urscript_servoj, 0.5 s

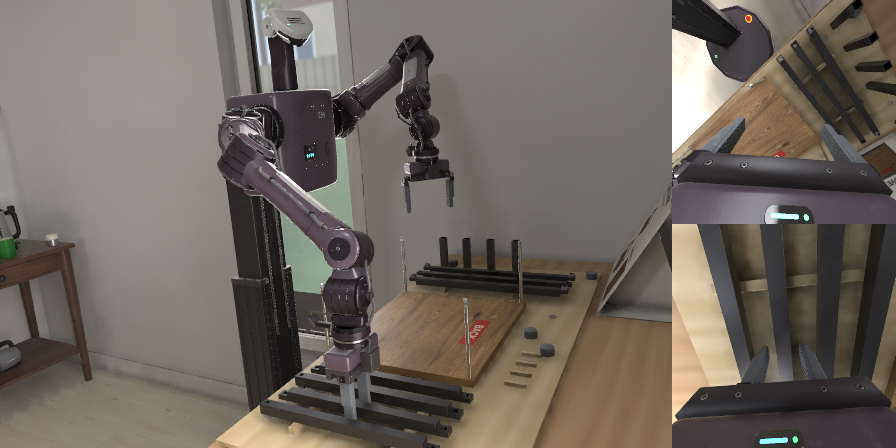R joints 80 52 -121 50 -54 18 96, 509 -522 40, 0 0 -100, 0 100 0, 43. L joints 130 27 -129 121 -57 22 132, 406 111 272, 0 0 -100, 71 70 0, 110. Torso joints 858. Base. Camera 986 -1300 564, -52 83 -21, 85 51 -9
servoj([1.3951, 0.9074, -2.1170, 0.8808, -0.9439, 0.3217, 1.6841]) # right
rq_move(156) # right
servoj([2.2759, 0.4790, -2.2429, 2.1052, -0.9973, 0.3798, 2.3060]) # left
rq_move(0) # left
set_torso([0.858])
set_base([0.000, 0.000, 0.0000])

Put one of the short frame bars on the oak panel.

servoj([1.3901, 0.9040, -2.1164, 0.8744, -0.9413, 0.3261, 1.6833]) # right
rq_move(249) # right
set_base([0.000, 0.000, -0.0002])
